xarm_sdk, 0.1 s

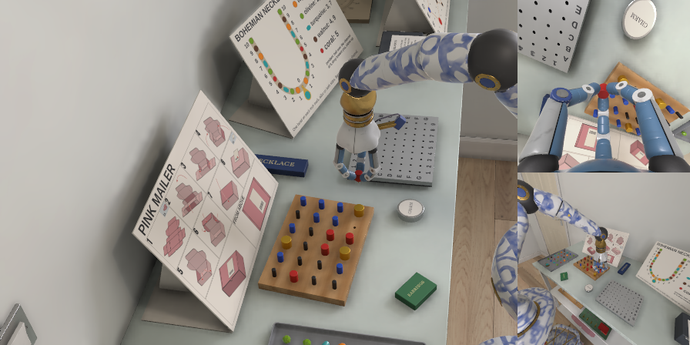R 447 -245 919, 0 -1 -100, 36 93 -1, 12, tips 0 -14 146, 12 6 146, -12 6 146. Camera 642 924 2017, 1 -74 -67, -99 7 -10
arm.set_servo_cartesian([447.5, -245.3, 918.6, -179.5, 0.2, 159.0])
arm.set_gripper_position(70)
arm.move_thumb(0.0, -14.5, 145.7)
arm.move_index(11.9, 6.2, 146.2)
arm.move_middle(-12.0, 6.2, 146.2)

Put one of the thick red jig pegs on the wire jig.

arm.set_servo_cartesian([441.0, -271.4, 918.4, -179.4, 0.5, 149.7])
arm.set_gripper_position(0)
arm.move_thumb(0.0, -5.3, 141.4)
arm.move_index(-1.8, -1.3, 138.5)
arm.move_middle(1.7, -1.4, 138.5)
